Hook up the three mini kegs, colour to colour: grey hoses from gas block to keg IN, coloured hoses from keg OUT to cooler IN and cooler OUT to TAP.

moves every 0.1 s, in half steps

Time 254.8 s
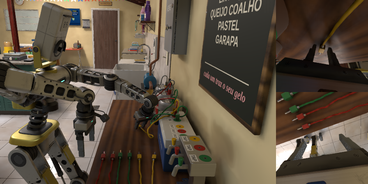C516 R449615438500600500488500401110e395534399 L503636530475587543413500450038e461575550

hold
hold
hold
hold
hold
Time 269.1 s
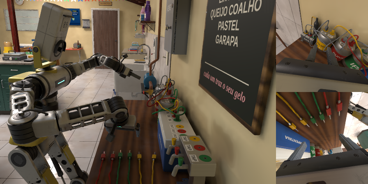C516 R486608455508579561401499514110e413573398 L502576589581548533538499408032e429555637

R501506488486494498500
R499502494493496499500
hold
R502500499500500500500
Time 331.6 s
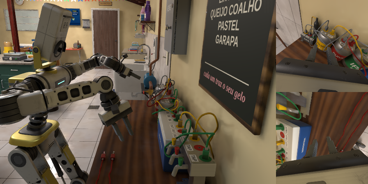C516 R488598430539592500419534452032e405557395 L502576589581548533538499408032e429556637

R442522553529512517500
R442522553529512517500
R442522553529512519500
R443522552529512519500
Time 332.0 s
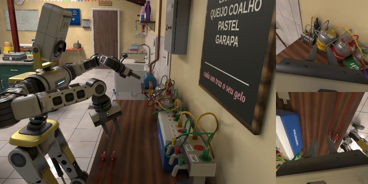C516 R475603442527595518411531467032e401560393 L502576589581548533538499408032e429556637

R452526548529512517500
R462530541530512516500
R478538533531512518500
R493546526529512519500
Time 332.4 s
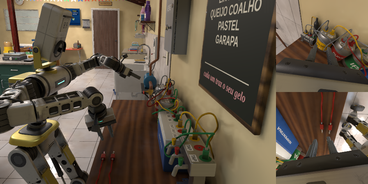C516 R468611451517591537405525483032e397563392 L502576589581548533538499408032e429556637

R509554518529512517500e513510505
R521558512528510515500
R525550506524510513500
R520544504520508513500
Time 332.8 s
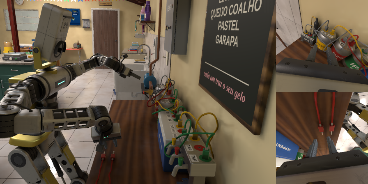C516 R472623453510584554401515495032e401566393 L502576589581548533538499408032e429556637

R514530502512506507500
R508516503506504504500
R503506501503502501500
hold
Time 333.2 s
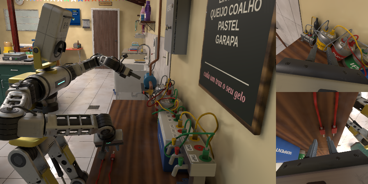C516 R474626453509581558401512498032e404568394 L502576589581548533538499408032e429556637

hold
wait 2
R500510500
R499522498
R499532498501500502500
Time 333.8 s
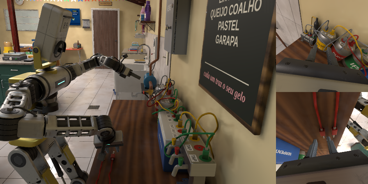C516 R474628453509581558401513498032e404569394 L502576589581548533538499408032e429556637

R497538499501502502500
R497534499
R497526499
R500514500
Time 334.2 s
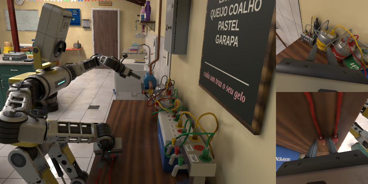C516 R473635453509581558401512499032e404571394 L502576589581548533538499408032e429556637

hold
hold
R500500500500500500468
hold
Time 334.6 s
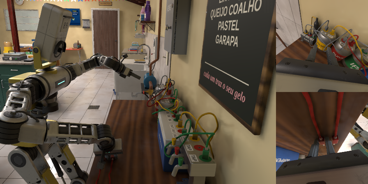C516 R473636453509581558401512499017e404572394 L502576589581548533538499408032e429556637

hold
hold
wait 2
R498488501
R496474500499500498500
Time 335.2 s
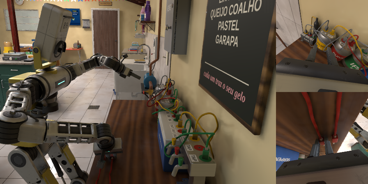C516 R473634453509581558401512498017e404571394 L502576589581548533538499408032e429556637

R493462499493496495500
R494456496488490488500
R507458496483484484500
R525462497480480483500
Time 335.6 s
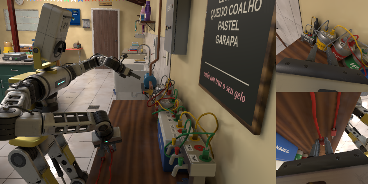C516 R473625452512586550403521488017e402568393 L502576589581548533538499408032e429556637

R537464498478480482500
R543466497477482480500
R547468495479480479500e529476513
R548468494479480479500
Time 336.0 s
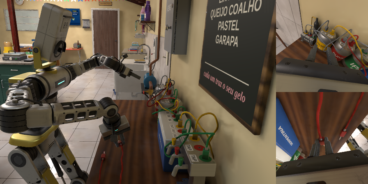C516 R483617451519591537410532469017e409564396 L502576589581548533538499408032e429556637

R547468495477480480500
R547466497477482480500
R547466497479482479500
R547466495479480479500
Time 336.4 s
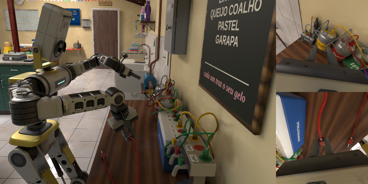C516 R494610451529592525422538450017e415560399 L502576589581548533538499408032e429556637

R547466495477480480500
R547464497477480480500
R547466497479480479500
R547466497479480479500
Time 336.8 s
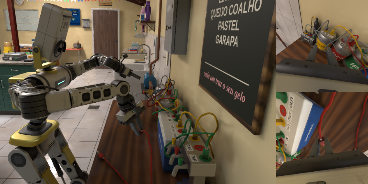C516 R504602450540591515437538433017e420557403 L502576589581548533538499408032e429556637

R547464497479482479500
R547464497477482480500
R547464497477480480500
R548464498479480479500e515482517
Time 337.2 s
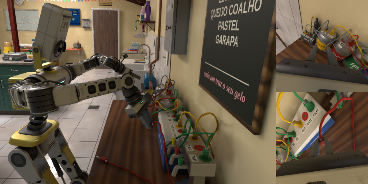C516 R515594449552585506454534418017e425554407 L502576589581548533538499408032e429556637

R548464498479480479500
R546464498477480480500
R548466498477480480500
R550470498479482479500
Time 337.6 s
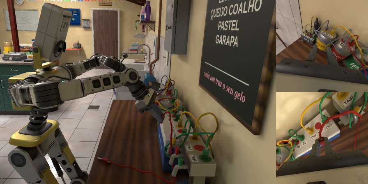C516 R526587449564577501472524407017e428551411 L502576589581548533538499408032e429556637

R551480499479482479500
R551488499479480479500
R551494499479480479500
R552498501479480479500
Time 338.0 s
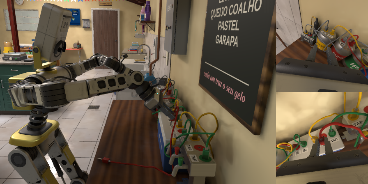C516 R537584449575566500490512401017e432552415 L502576589581548533538499408032e429556637

R549504500480482483500
R542506499484486486500
R529504499488490488500
R516502501492494493500
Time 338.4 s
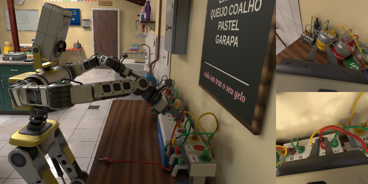C516 R545585449581558500500501400017e435554418 L502576589581548533538499408032e429556637

R507500501
hold
hold
hold
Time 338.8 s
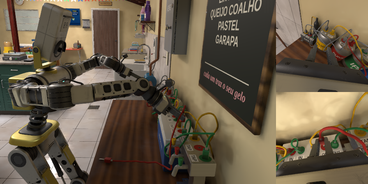C516 R546585449581558500501500400017e436554418 L502576589581548533538499408032e429556637

R500500500
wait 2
R500494500
R500484500
R500474500
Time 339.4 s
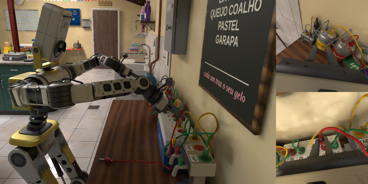C516 R546583449581558500500500400017e436554418 L502576589581548533538499408032e429556637

R500468500
R500472500
R500482500
R500490500
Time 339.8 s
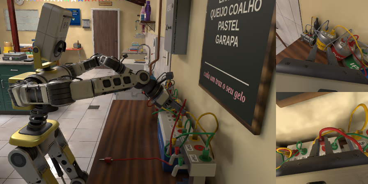C516 R546578449581558500500500400017e435552419 L502576589581548533538499408032e429556637

hold
hold
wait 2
R501512502
R501524502
